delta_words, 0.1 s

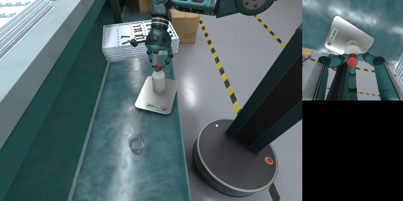R 13 418 529, -1 100 0, 28 0 96, 22, tips 0 -20 151, 17 10 151, -17 10 151. Camera 584, -3 77 63, 100 4 0

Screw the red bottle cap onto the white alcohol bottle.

R right 2 down 19 cw 15 tipright 1 close 15t500520489i473485483m526485484
